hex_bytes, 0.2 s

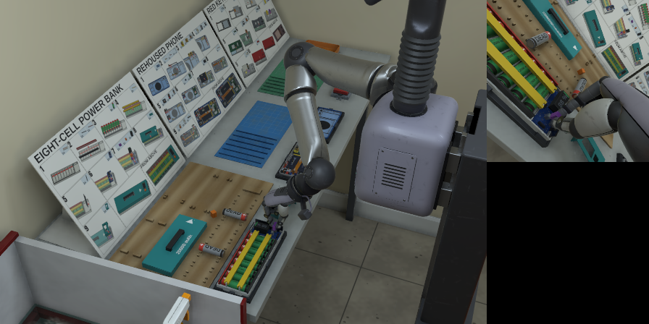R 63 1017 1078, 0 100 0, -91 0 41, 0, tips 12 32 105, 13 47 106, 5 38 54, -8 36 48. Base. Camera 1065, -1 61 79, 100 1 0

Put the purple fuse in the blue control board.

8107E5829800800800FFF800800800800800800800800800800800800800800800
